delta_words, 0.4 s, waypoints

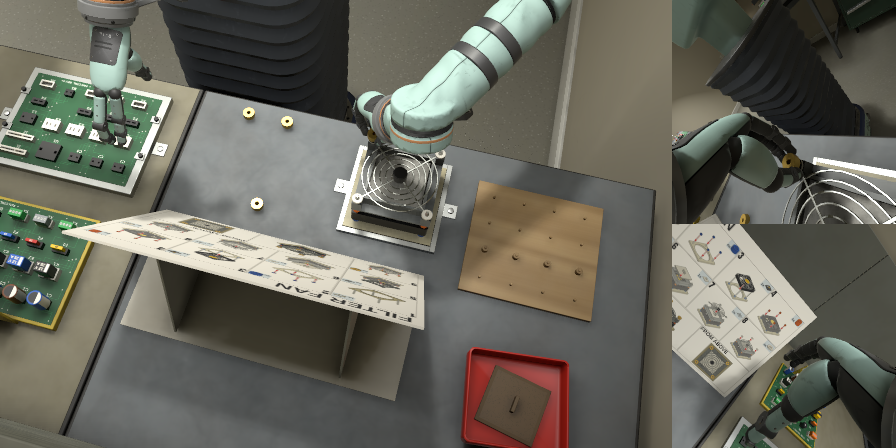R -263 689 459, 0 100 0, -25 0 -97, 81, tips 13 -10 103, 18 89 104, 3 90 105. L 56 837 508, -1 100 -1, 57 0 -82, 13, tips 11 -26 104, 20 -51 105, 5 -51 105. Base. Camera 933, 0 92 39, 100 0 0

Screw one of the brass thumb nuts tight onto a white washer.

R away 1 tipaway 0 L right 1 away 1 cw 40 tipright 1 open 1t500501500i500499500m500499500 B500500500
